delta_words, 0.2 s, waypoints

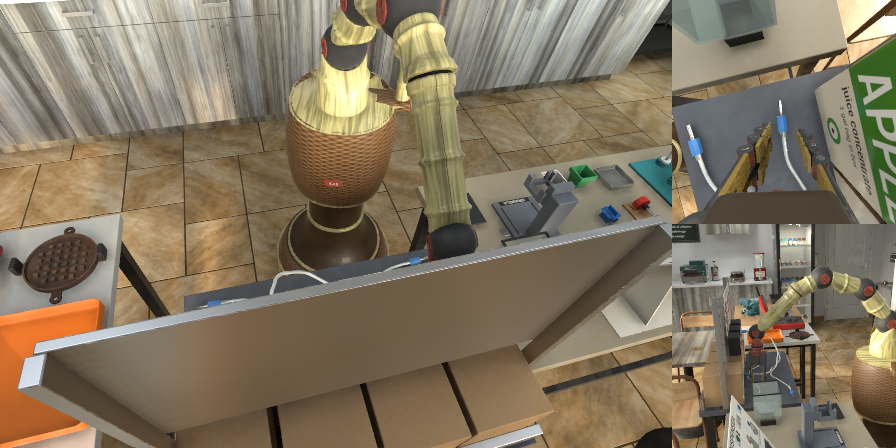R 271 818 404, 17 98 1, 6 0 -100, 40. Base. Camera 876, 3 78 62, 100 -4 0

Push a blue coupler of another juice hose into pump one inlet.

R right 7 down 2 away 3 ccw 4 tipright 1 B500500500
